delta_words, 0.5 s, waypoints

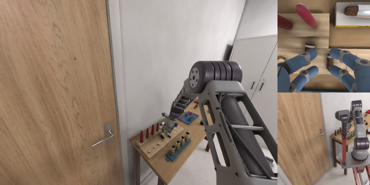R 230 564 607, -16 98 14, 77 3 64, 21, tips 18 -19 147, 18 18 147, -18 18 147, -18 -18 147. Base. Camera 617, 0 34 94, 100 0 0

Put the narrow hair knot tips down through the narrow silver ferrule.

R down 13 away 25 tipnear 9 cw 2 tipright 9 open 1t500500500i500501500m500500500r500499500 B500500500
